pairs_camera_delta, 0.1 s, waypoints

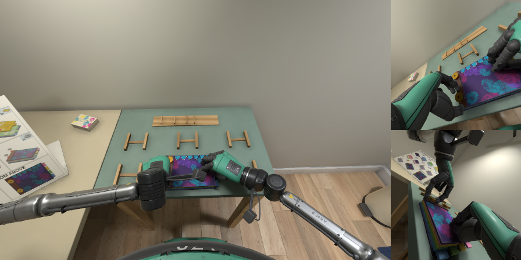R 32 135 576, -55 21 81, -65 -71 -26, 0, tips 14 50 121, 23 52 126, 3 53 127, -13 47 122, -27 49 109. L -94 158 544, -1 64 77, 21 75 -62, 34, tips 15 -22 124, 23 -71 126, 6 -71 125, -10 -41 66, -21 -40 59. Base. Head 0 48. Camera 566, 0 -64 -77

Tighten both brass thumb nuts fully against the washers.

R: position x=+1 y=+8 z=+9 rotation rx=-1.1 ry=+0.8 rz=-0.3 thumb thumb_x=+2 thumb_y=-2 thumb_z=+1 index index_x=-2 index_y=-8 index_z=-3 middle middle_x=+1 middle_y=-7 middle_z=-2 ring ring_x=+0 ring_y=+0 ring_z=+0 little little_x=+0 little_y=+0 little_z=+0 | L: position x=+3 y=-1 z=+2 rotation rx=-0.1 ry=+0.6 rz=+0.6 grip=-9 thumb thumb_x=+0 thumb_y=-4 thumb_z=+0 index index_x=+0 index_y=+6 index_z=+0 middle middle_x=+0 middle_y=+4 middle_z=+0 ring ring_x=+0 ring_y=+0 ring_z=-1 little little_x=+0 little_y=+0 little_z=+0 | base forward=+0 left=+0 turn_left=+0.0 | head pan=-0.2 tilt=-0.1
